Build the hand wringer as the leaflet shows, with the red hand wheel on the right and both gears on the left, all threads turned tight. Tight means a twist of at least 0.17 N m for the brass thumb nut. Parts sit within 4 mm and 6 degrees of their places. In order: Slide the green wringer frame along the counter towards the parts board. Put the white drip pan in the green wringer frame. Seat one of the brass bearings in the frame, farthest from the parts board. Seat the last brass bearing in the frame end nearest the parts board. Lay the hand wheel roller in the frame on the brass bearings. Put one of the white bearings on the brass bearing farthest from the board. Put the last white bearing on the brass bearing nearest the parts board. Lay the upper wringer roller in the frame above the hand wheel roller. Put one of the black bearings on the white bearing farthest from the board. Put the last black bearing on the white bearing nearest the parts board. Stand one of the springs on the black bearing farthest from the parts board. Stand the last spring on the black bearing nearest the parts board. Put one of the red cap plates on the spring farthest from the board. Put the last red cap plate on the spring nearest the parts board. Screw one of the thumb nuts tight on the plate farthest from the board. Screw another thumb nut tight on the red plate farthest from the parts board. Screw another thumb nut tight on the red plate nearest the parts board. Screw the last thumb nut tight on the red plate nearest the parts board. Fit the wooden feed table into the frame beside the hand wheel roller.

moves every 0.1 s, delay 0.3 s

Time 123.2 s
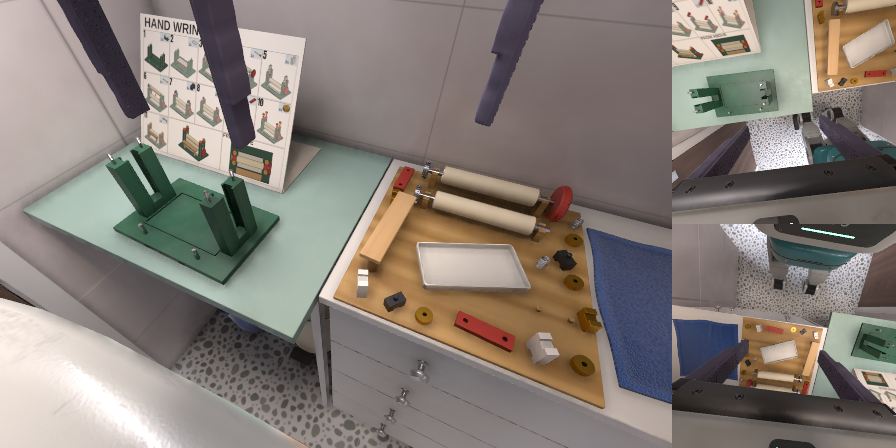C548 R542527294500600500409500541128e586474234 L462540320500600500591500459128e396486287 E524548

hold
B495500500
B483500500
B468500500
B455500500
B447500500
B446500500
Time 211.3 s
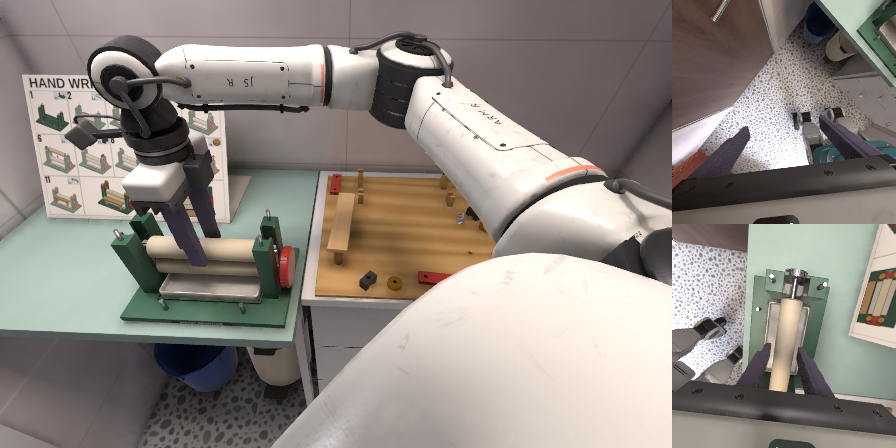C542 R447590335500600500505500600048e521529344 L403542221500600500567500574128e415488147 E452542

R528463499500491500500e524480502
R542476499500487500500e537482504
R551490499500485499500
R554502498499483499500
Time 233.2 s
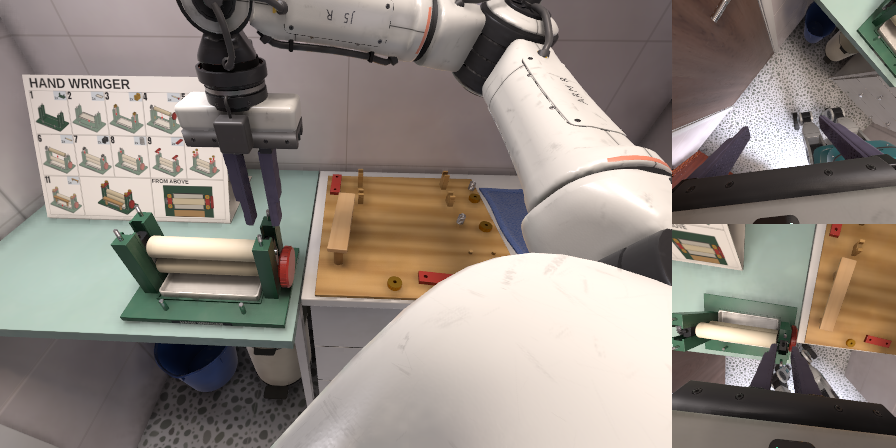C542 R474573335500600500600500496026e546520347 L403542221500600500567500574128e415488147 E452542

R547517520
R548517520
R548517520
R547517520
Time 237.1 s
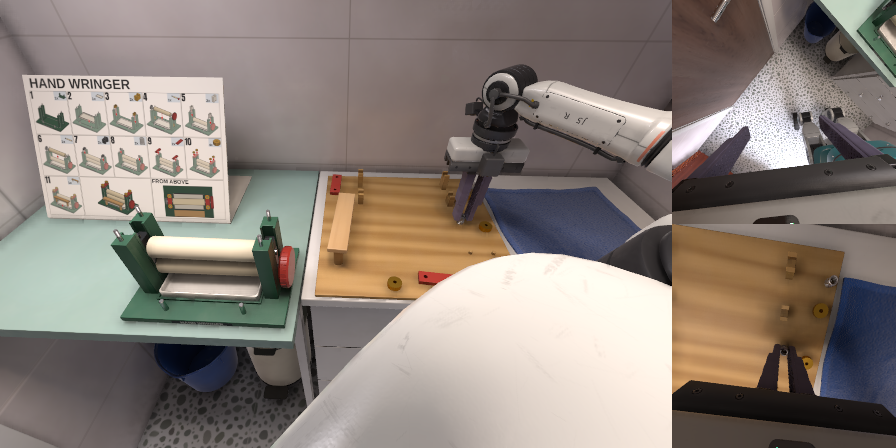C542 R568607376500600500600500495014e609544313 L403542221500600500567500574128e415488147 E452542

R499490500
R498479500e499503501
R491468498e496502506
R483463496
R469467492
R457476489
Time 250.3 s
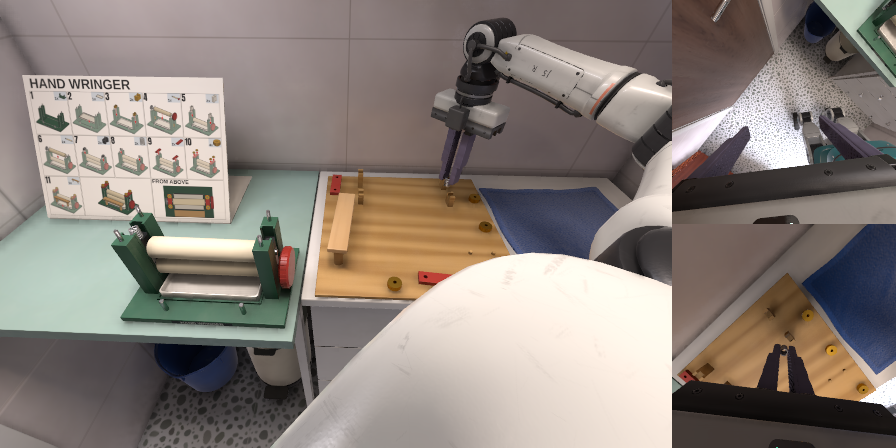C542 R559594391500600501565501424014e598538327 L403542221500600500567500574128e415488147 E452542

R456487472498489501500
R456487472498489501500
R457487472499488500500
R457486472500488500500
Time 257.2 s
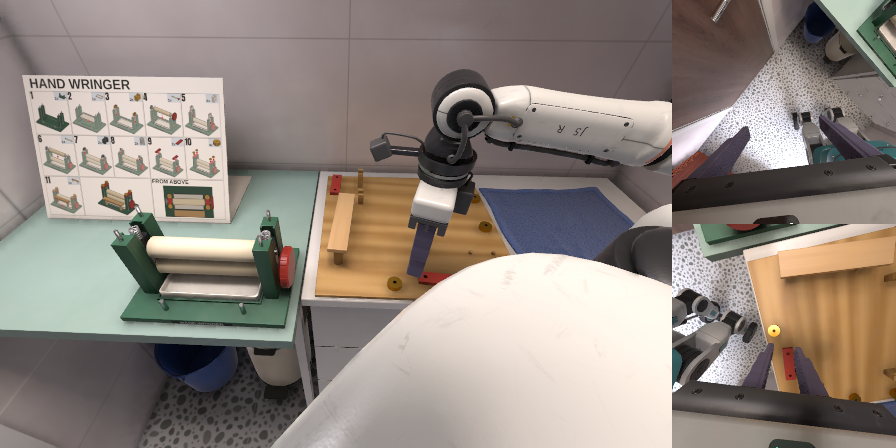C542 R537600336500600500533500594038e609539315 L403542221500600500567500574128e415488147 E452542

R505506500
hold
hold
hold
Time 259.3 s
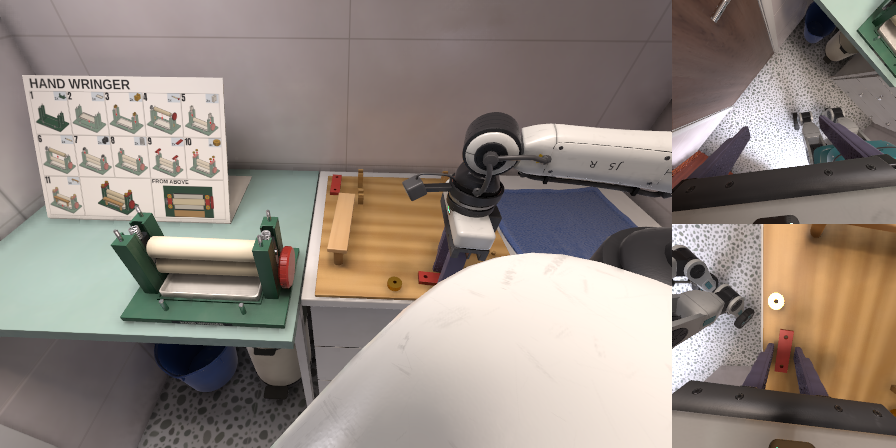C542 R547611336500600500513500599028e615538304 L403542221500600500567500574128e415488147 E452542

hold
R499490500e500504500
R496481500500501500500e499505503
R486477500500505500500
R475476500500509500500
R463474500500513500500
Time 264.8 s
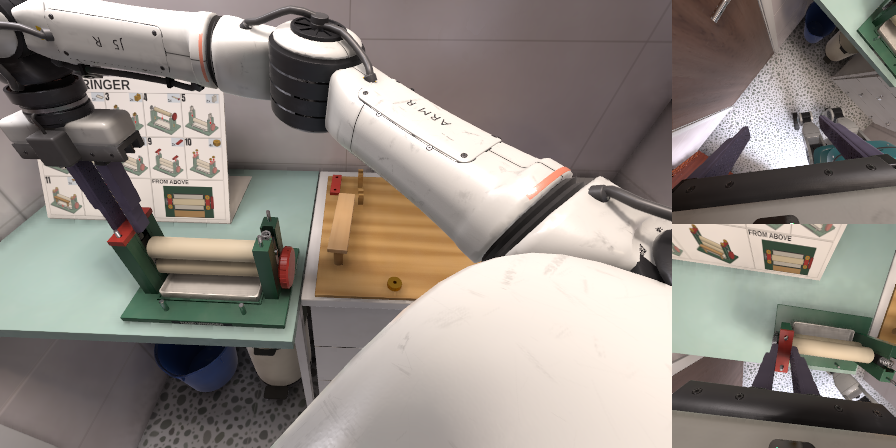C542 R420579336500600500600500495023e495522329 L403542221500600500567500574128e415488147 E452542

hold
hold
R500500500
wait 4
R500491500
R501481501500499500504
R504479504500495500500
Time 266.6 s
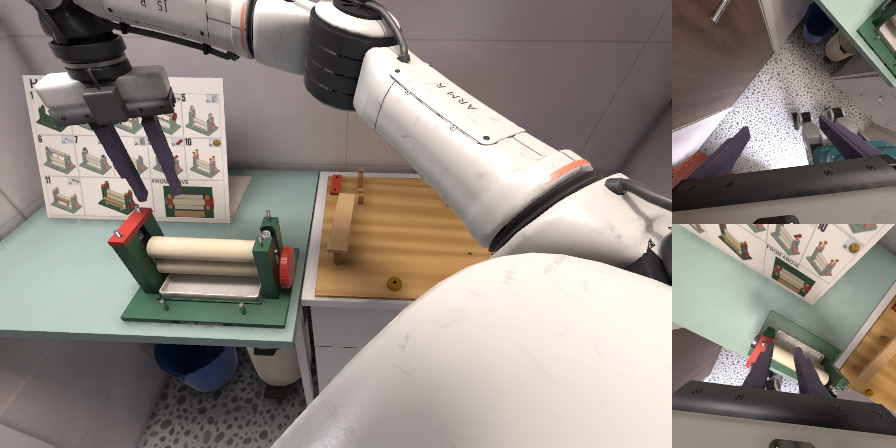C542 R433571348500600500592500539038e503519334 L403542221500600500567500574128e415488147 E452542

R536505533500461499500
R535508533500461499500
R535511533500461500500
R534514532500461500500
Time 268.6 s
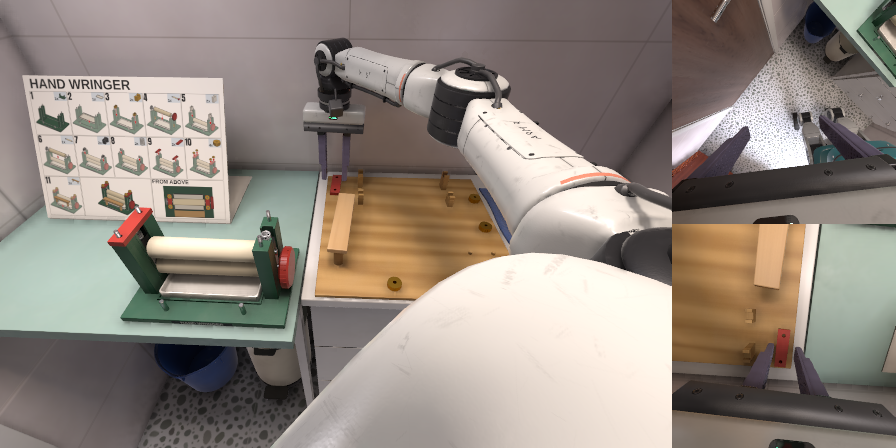C542 R498605410500600500400500509038e541538349 L403542221500600500567500574128e415488147 E452542

R499500499500500500500
hold
hold
hold
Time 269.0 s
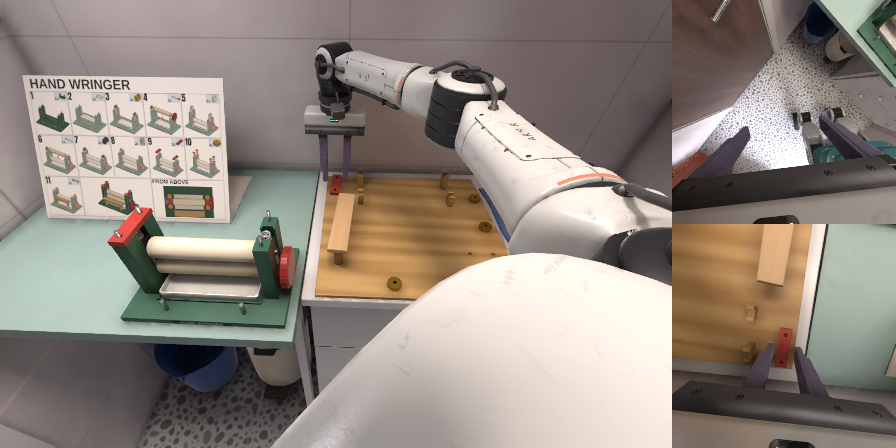C542 R499607411500600500400500507038e541538349 L403542221500600500567500574128e415488147 E452542

R501506501
R502511501
R501511501
R500508500
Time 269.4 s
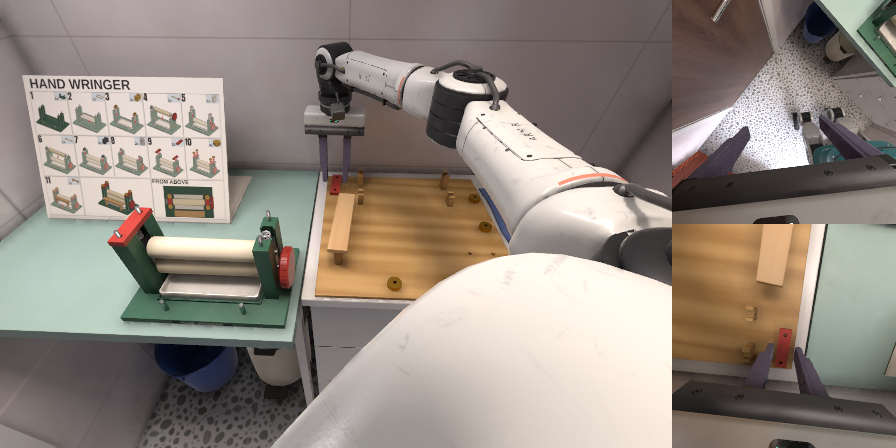C542 R499607410500600500400500508038e541538349 L403542221500600500567500574128e415488147 E452542

R499505500
R500502500
R500500500
R500499500500500500474
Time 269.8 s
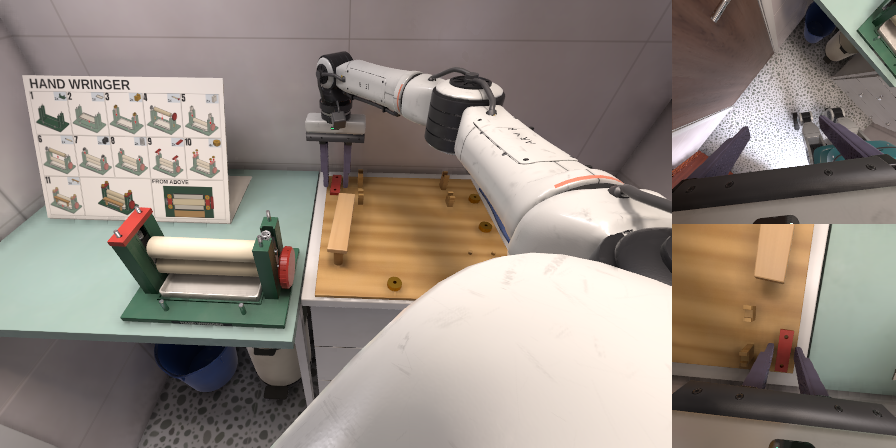C542 R499611411500600500400500508038e541540349 L403542221500600500567500574128e415488147 E452542

hold
R500500500
hold
hold
hold
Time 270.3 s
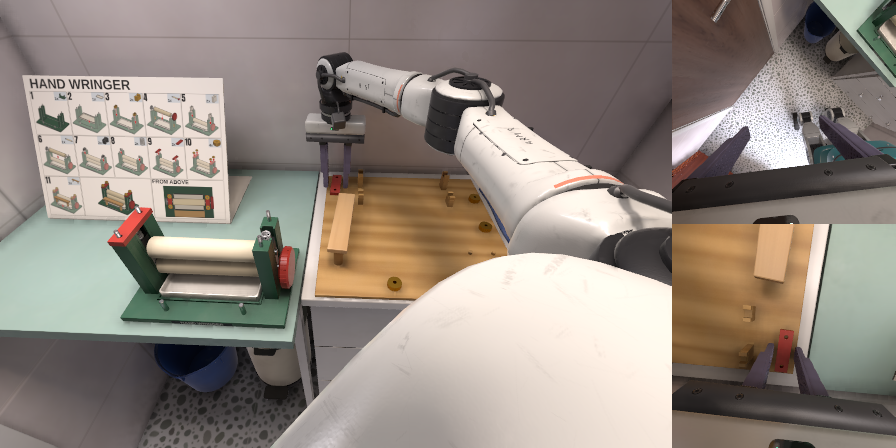C542 R499611411500600500400500508038e541540349 L403542221500600500567500574128e415488147 E452542

hold
hold
hold
hold
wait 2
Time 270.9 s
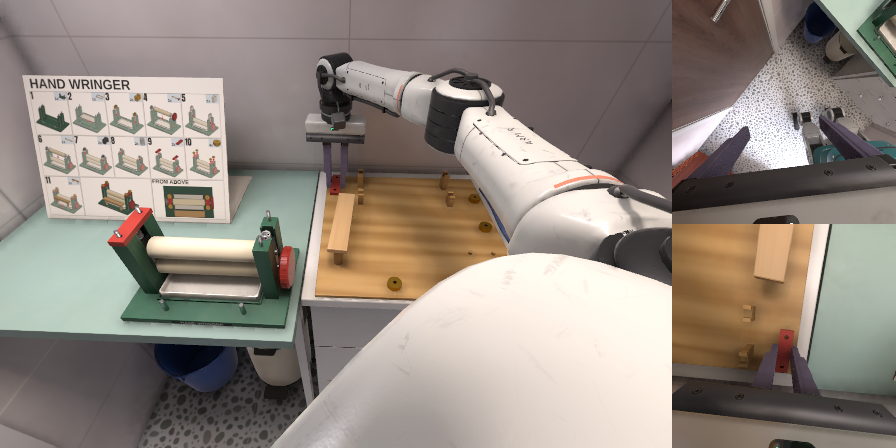C542 R499611411500600500400500508023e541540349 L403542221500600500567500574128e415488147 E452542

R499492498
R498484495
R495477485
R492473475
R489467467e521485499
R487463463e517484498
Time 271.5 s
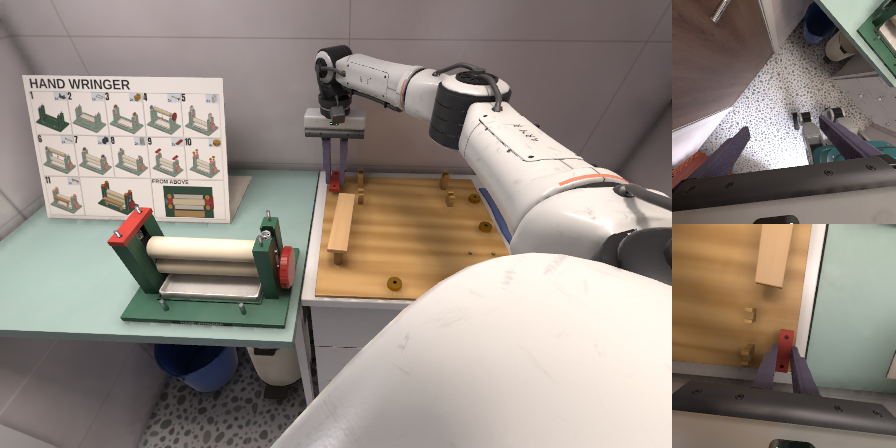C542 R498607409500600500400500508023e542539349 L403542221500600500567500574128e415488147 E452542

R486461461499499500500e512486498
R486462460e508487498
R486464459
R486466458
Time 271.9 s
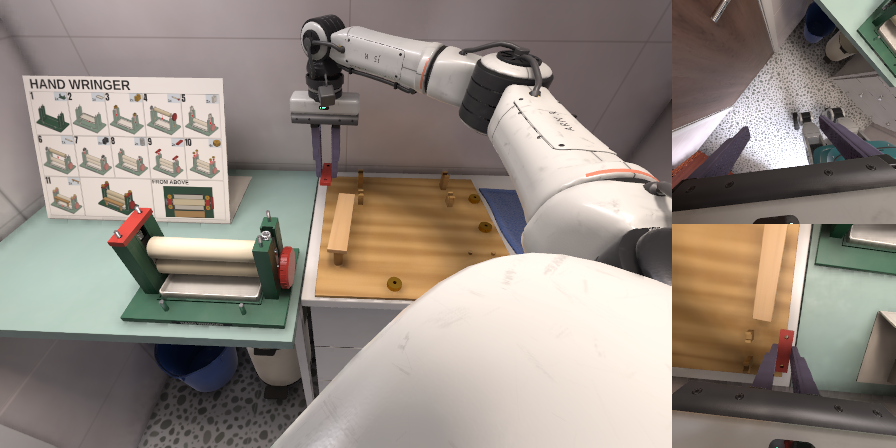C542 R493592395500600501400500507023e552533348 L403542221500600500567500574128e415488147 E452542

R484470455499499500500
R482476452
R482484449
R481489447499499500500
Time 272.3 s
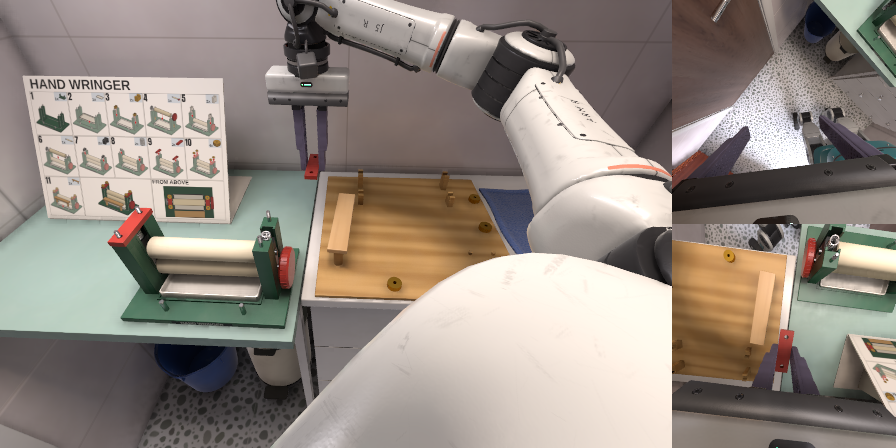C542 R487577377500600501400500507023e554528348 L403542221500600500567500574128e415488147 E452542

R481494447e488493500
R481498448e485493500
R483500452e484495500
R485501459e484496500
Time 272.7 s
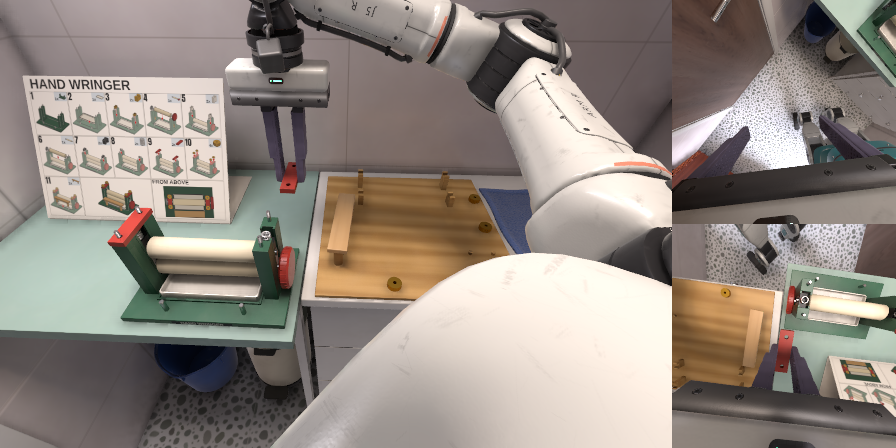C542 R480570355500600501400500505023e552525347 L403542221500600500567500574128e415488147 E452542

R490504473498499500500e489498500
R495507487
R499506495
hold
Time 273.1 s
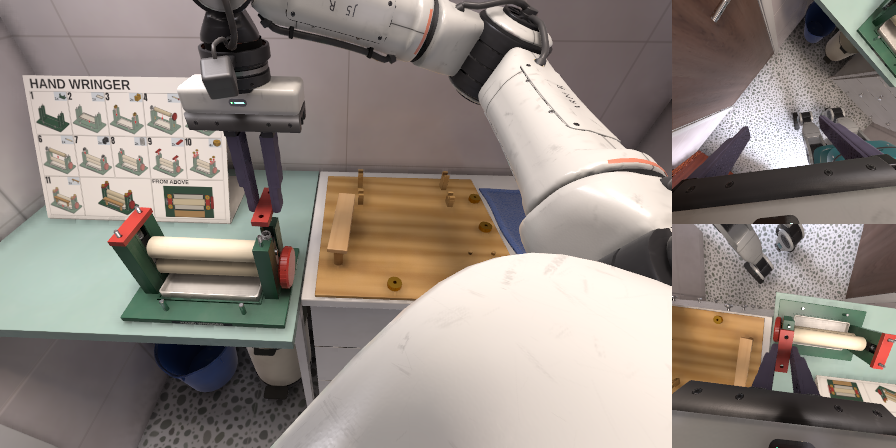C542 R473570336500600501400500505023e546523347 L403542221500600500567500574128e415488147 E452542

hold
hold
hold
hold
hold
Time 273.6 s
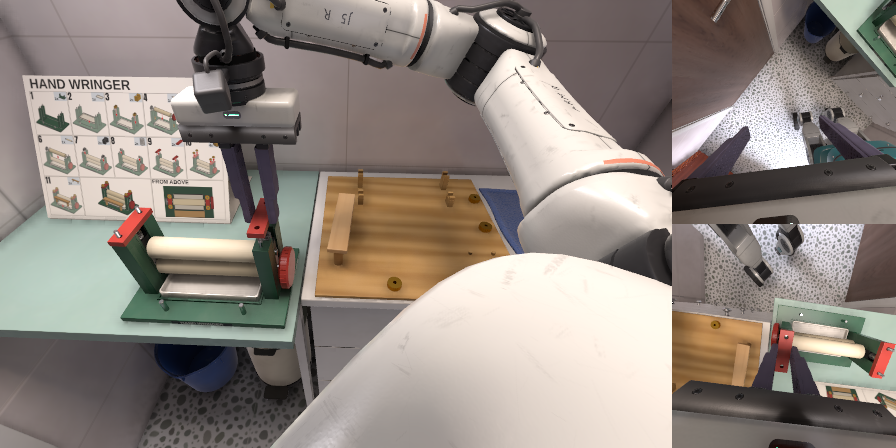C542 R473572334500600500400500504023e544523347 L403542221500600500567500574128e415488147 E452542

hold
R499502501501500500500
R499504501
R500505500
R500505500
R500506500
R500506500
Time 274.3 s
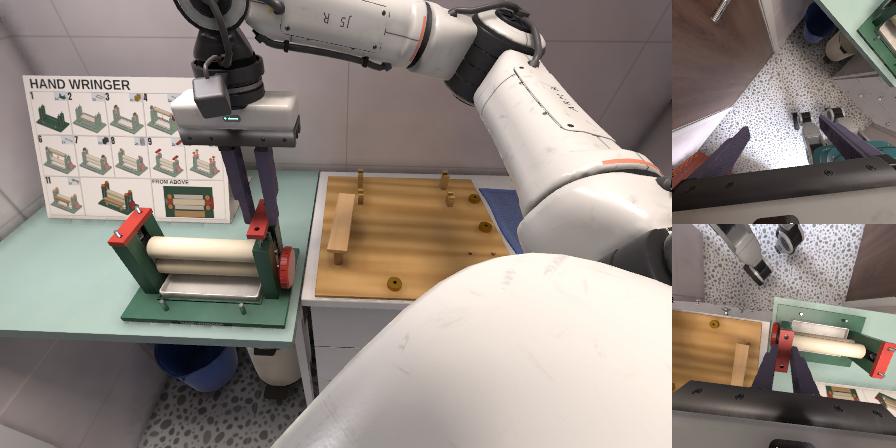C542 R472573334500600500400500504023e544523347 L403542221500600500567500574128e415488147 E452542

R500506500
R500506500
R500506500
R500505500
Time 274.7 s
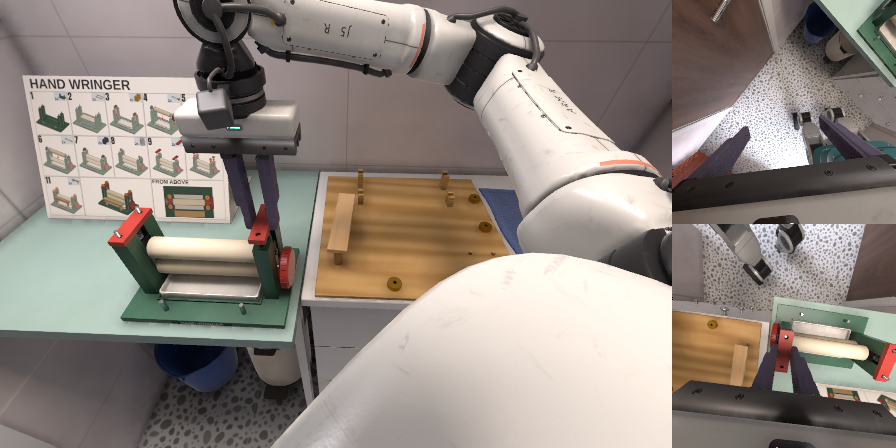C542 R472576334500600501400500504023e544524348 L403542221500600500567500574128e415488147 E452542

R500505500
R500504500
hold
R500501500
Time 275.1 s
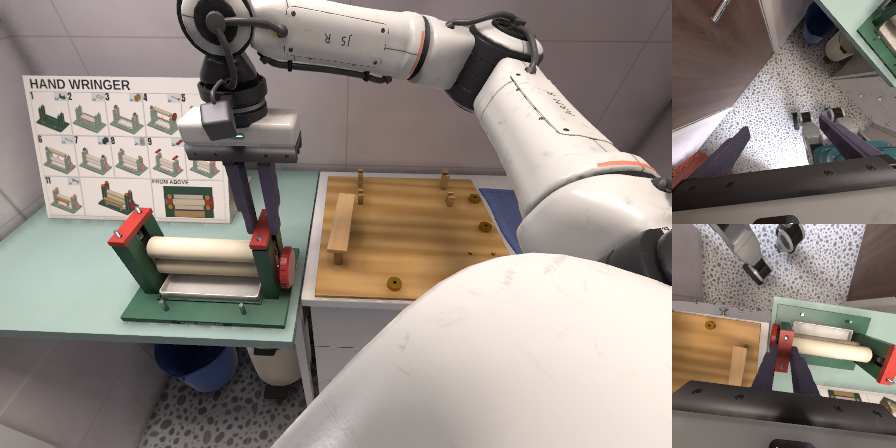C542 R472578334500600500400500504023e545525348 L403542221500600500567500574128e415488147 E452542

hold
hold
R500500500500500500511
hold
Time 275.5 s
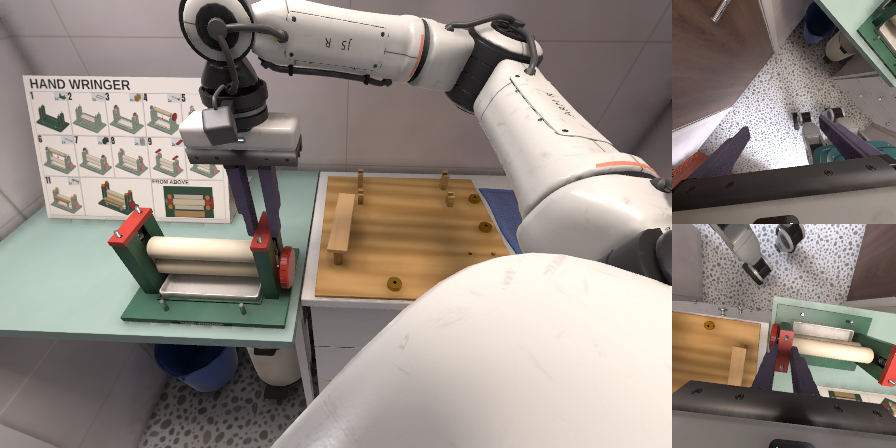C542 R472579334500600500400500504023e545526348 L403542221500600500567500574128e415488147 E452542

hold
hold
hold
hold
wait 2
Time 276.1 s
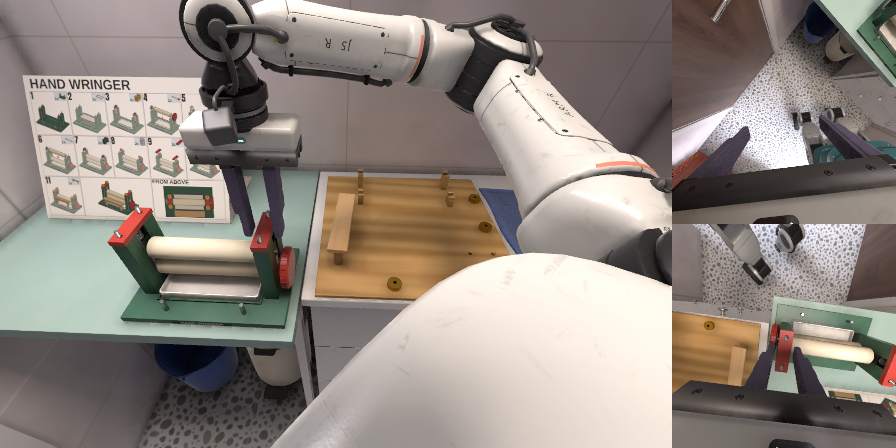C542 R472579334500600500400500504034e545526348 L403542221500600500567500574128e415488147 E452542

R500492500
R501483500
R504478500500499500500
R510480499500497500503
R519492499500494500500
R528506499500492500500
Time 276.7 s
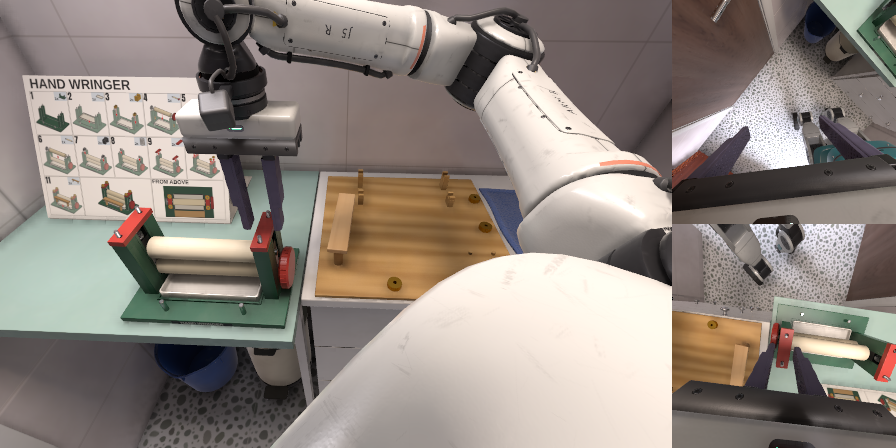C542 R473575334500600500400500504034e545525348 L403542221500600500567500574128e415488147 E452542

R537517499499490500500
R542523499499488500500
R544525498500488499500
R544525498500488499500
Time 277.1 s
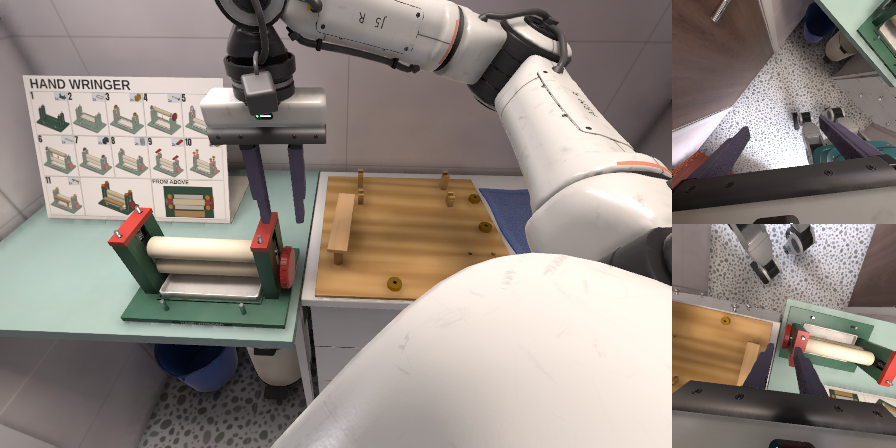C542 R482573334499600501400499494037e552525347 L403542221500600500567500574128e415488147 E452542

R545525498500487499500
R545525498500487499500
R544525498500488500500
R542525498499488500500
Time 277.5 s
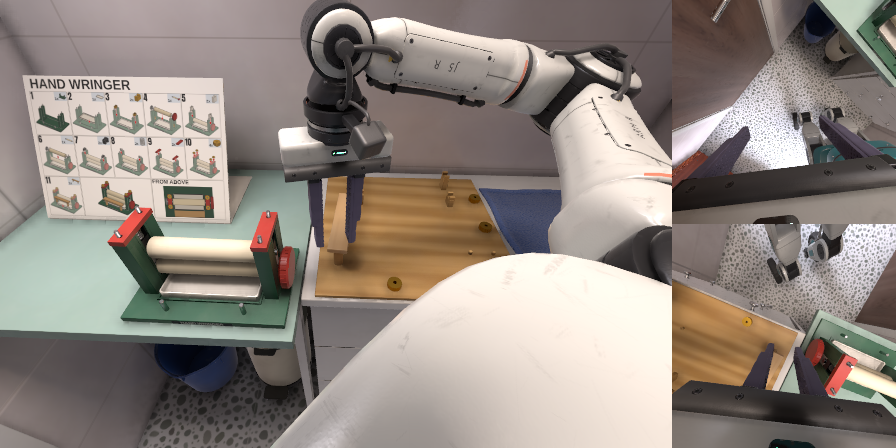C542 R502584333500600500403500476037e572532343 L403542221500600500567500574128e415488147 E452542

R535527498500490499500
R525529499500493499500
R514525500500496499500
R505518500
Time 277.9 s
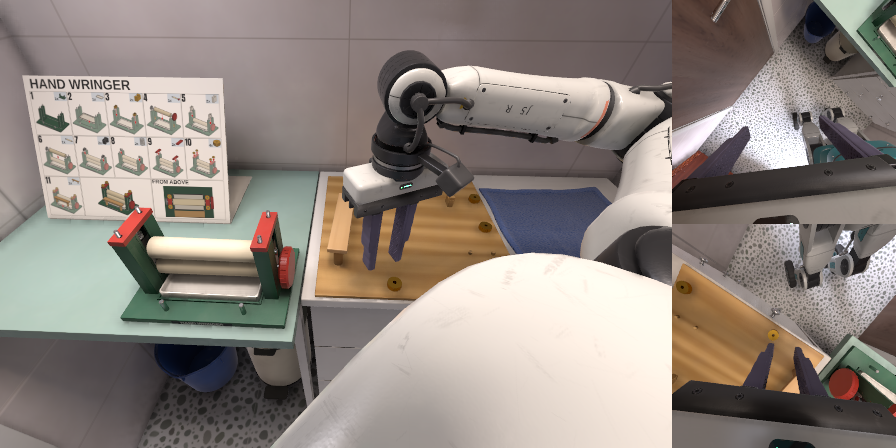C542 R520595332499600500409499458037e593537332 L403542221500600500567500574128e414488147 E452542

R501510500
hold
hold
hold
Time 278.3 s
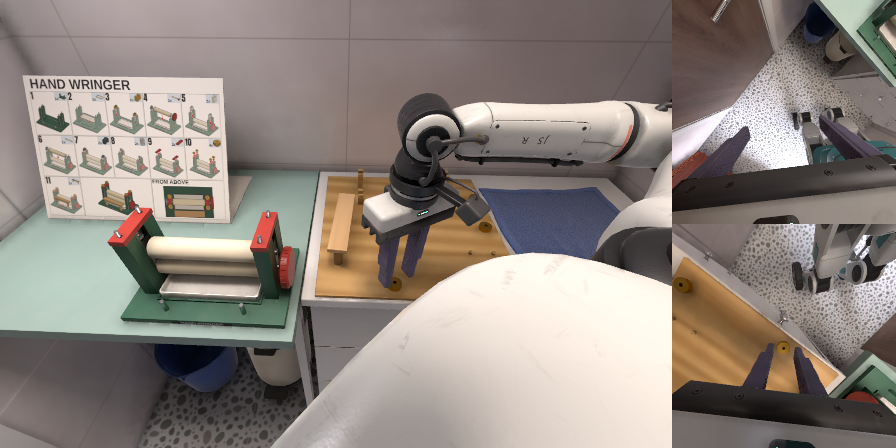C542 R525605332500600500411500454037e600538325 L403542221500600500567500574128e415488147 E452542

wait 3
R499506501
R499513501e500503500
R500513501e500503500
R500509500e501501500
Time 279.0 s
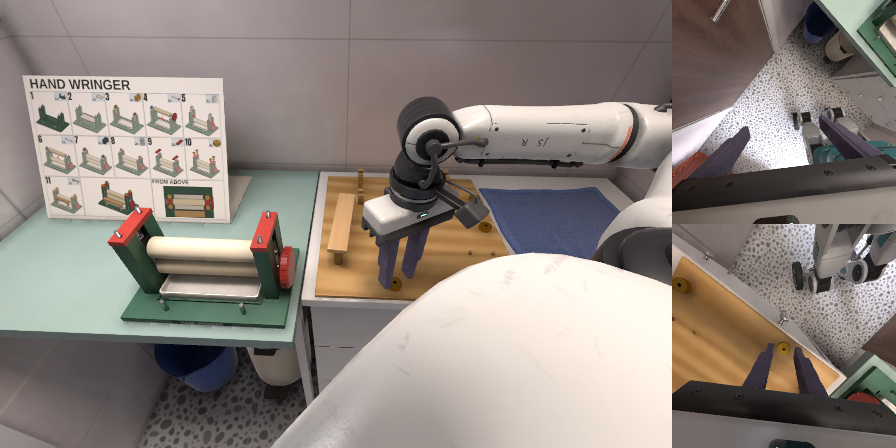C542 R525605332500600500411500454037e600538325 L403542221500600500567500574128e415488147 E452542

R500504500e501500500
hold
hold
R500500500500500500475
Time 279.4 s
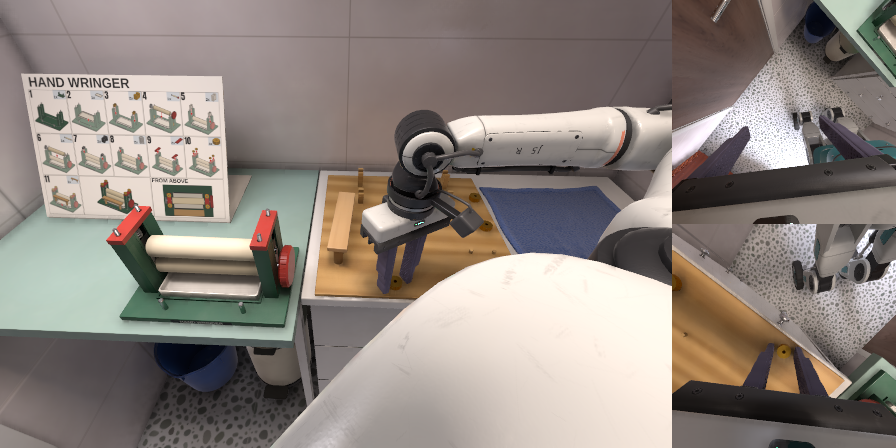C542 R525610332500600500411500454037e600538325 L404541221500600500567500574128e415488147 E452542

hold
hold
hold
hold
hold
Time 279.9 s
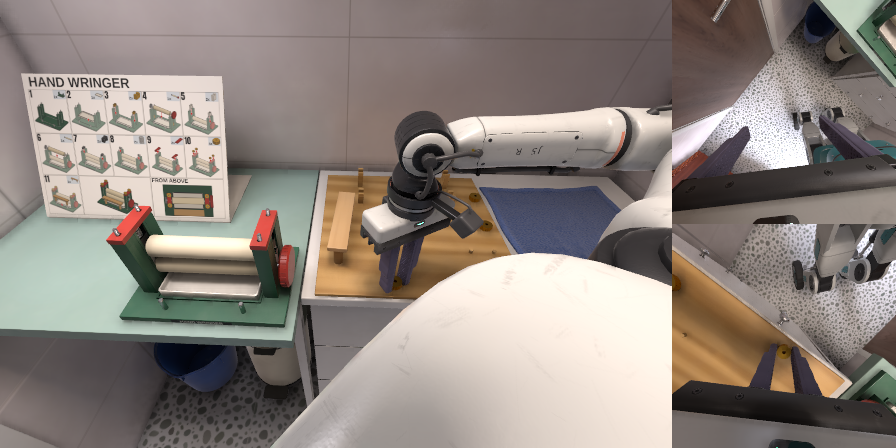C542 R525609333500600500411500454024e600538325 L403541221500600500567500574128e415488148 E452542

R500491500
R499480500
R496468501500499500500
R490459501500498500500
R480456502499497500500
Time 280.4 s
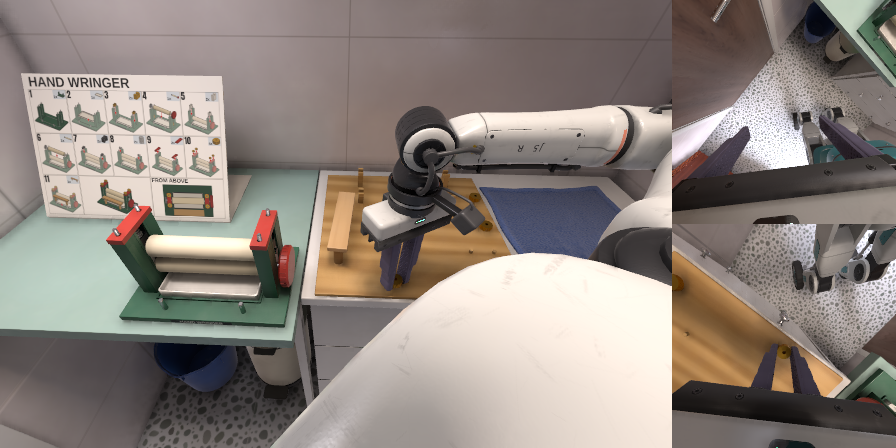C542 R525607332500600500411500454024e600537325 L403541221500600500567500574128e415488147 E452542

R471459503499495500500e466492528
R462466504500493500500e457486531 Le499498500
R455472505500492500500e452482529
R452476506500492500500e448485526
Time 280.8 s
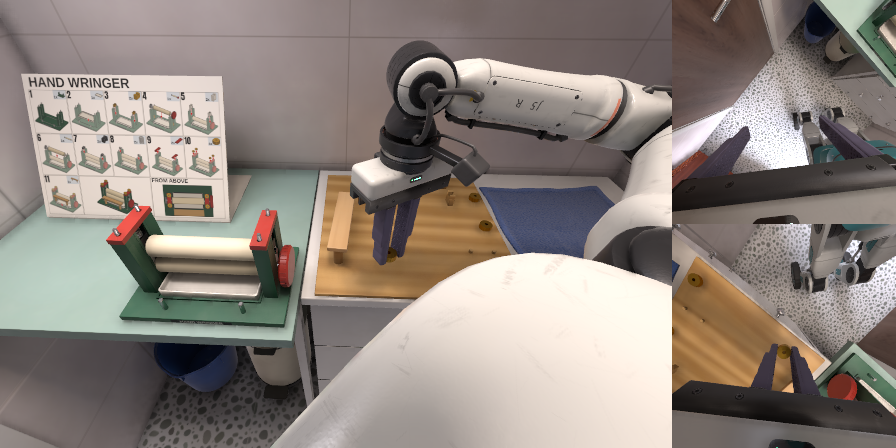C542 R519590333500600500413500451024e595537330 L403541221500600500567500574128e415488148 E452542

R451478505500492500500e449487521
R451481505500492501500e450486515
R450481505501492501500
R449483506501492501500
